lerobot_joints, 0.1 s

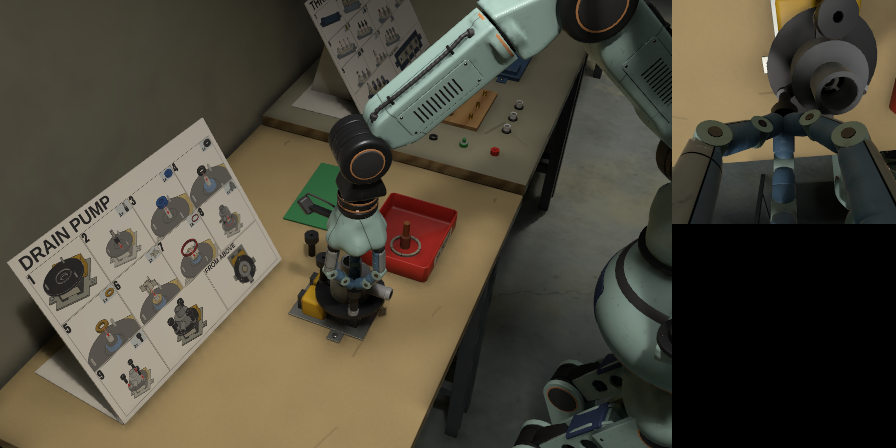R joints -44 31 93 -7 50 166, 371 375 130, 1 1 -100, -46 -89 -1, 0, tips 0 -8 144, 6 3 144, -6 3 144. Torso joints 272. Base. Camera -74 1094 976, 42 -63 -65, -83 -56 1
{"j1.pos": -44.5, "j2.pos": 31.0, "j3.pos": 93.2, "j4.pos": -7.4, "j5.pos": 49.8, "j6.pos": 166.3, "grip.pos": 0, "thumb_x.pos": 0.0, "thumb_y.pos": -7.9, "thumb_z.pos": 144.1, "index_x.pos": 6.4, "index_y.pos": 3.2, "index_z.pos": 143.9, "middle_x.pos": -6.0, "middle_y.pos": 3.4, "middle_z.pos": 144.1, "t1.pos": 272.2, "forward.pos": 0.0, "left.pos": 0.0, "turn_left.pos": 0.0}

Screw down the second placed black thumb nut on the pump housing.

{"j1.pos": -44.6, "j2.pos": 30.9, "j3.pos": 92.9, "j4.pos": -7.3, "j5.pos": 50.4, "j6.pos": 166.5, "grip.pos": 4, "thumb_x.pos": 0.0, "thumb_y.pos": -11.9, "thumb_z.pos": 147.1, "index_x.pos": 10.4, "index_y.pos": 6.2, "index_z.pos": 146.9, "middle_x.pos": -10.0, "middle_y.pos": 5.4, "middle_z.pos": 147.0, "t1.pos": 272.3, "forward.pos": -0.2, "left.pos": -0.1, "turn_left.pos": 0.0}
